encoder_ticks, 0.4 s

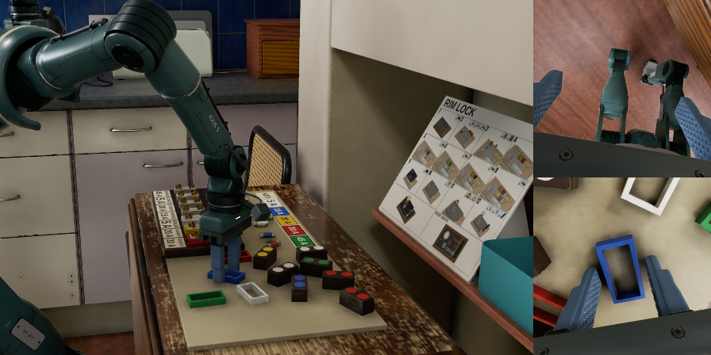R joints 22 111 -70 115 91 -40 88, 216 -518 775, 0 0 -100, -99 -17 0, 44. L joints 121 50 -89 126 -59 98 -102, 311 167 1076, 0 0 -100, 0 -100 0, 110. Torso joints 346. Base. Camera -701 -1288 1294, 77 57 -27, 60 -80 1
2300,3315,1250,3358,3087,1589,3049,44,3426,2616,1037,3479,1377,3162,892,110,346,0,0,2048

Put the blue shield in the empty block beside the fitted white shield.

2300,3315,1250,3358,3087,1589,3049,29,3426,2616,1037,3479,1377,3162,892,110,346,0,0,2048
